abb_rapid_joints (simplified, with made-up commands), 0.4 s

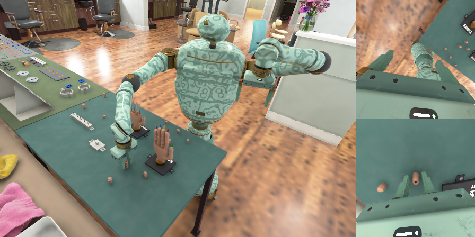R joints 87 26 -95 48 116 -92 -17, 623 -268 24, 0 0 -100, -92 38 0, 32. L joints 138 49 -102 112 164 -122 104, 391 223 343, 0 1 -100, 0 -100 -1, 110. Torso joints 332. Base. Camera 1187 72 749, -80 -16 -58, -25 97 7
T_ROB_R: MoveAbsJ [86.9,25.8,-94.6,48.5,116.5,-92.1,-16.9], v10, fine, tool0;
T_ROB_R: g_MoveTo 31.7;
T_ROB_L: MoveAbsJ [138.5,49.5,-102.4,112.4,163.8,-122.0,104.4], v10, fine, tool0;
T_ROB_L: g_MoveTo 110.0;
Set_torso [332.4];
Set_base [0.0,0.0,0.0];

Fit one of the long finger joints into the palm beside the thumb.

T_ROB_R: MoveAbsJ [86.9,25.8,-94.5,48.4,116.5,-92.2,-17.0], v10, fine, tool0;
T_ROB_R: g_MoveTo 11.7;
Set_base [0.0,-0.1,0.0];
